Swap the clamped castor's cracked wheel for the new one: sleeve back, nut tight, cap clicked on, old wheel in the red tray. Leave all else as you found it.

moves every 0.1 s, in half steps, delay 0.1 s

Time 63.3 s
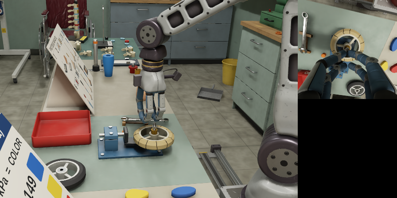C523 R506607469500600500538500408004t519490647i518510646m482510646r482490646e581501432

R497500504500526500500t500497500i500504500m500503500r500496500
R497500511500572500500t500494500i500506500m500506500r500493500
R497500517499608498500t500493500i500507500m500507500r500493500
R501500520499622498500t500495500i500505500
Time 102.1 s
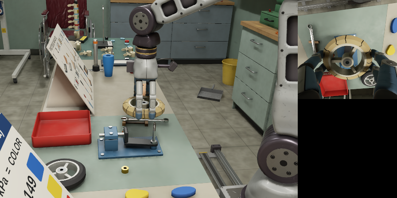C523 R498599474500600500506500400111t519436647i518564647m482564647r482437647e579501434

R367502539498538501500
R369500538499538503500
R369500538501538502500
R369500538501538502500
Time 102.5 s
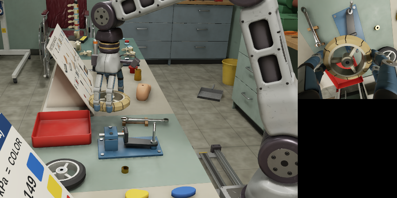C523 R472599481500600500480500402111t519436647i518564647m482564647r482437647e556507443

R369502538500538500500
R371502539500536500500
R387518533501532502500
R408534527501526502500
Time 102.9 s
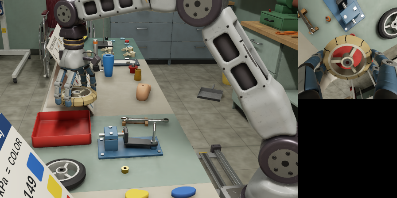C523 R445599489501600500455500411111t519436647i518564647m482564647r482437647e533521452

R439552517501518502500
R463562510501510502500
R483562506
R492554502
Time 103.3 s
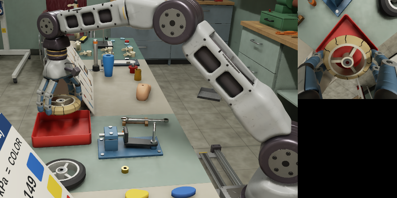C523 R434610492501600500445500417111t519436647i518564647m482564647r482437647e520533457

R500532500
hold
hold
hold
